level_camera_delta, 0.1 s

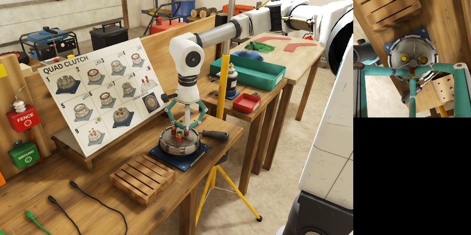R 34 538 718, 0 100 0, 0 0 100, 15, tips 0 -13 166, 13 6 166, -13 9 167. Base. Camera 591, 0 54 84, 100 0 0

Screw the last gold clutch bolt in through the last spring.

R501502499500578499485t500503499i495498498m505494497 B500500500
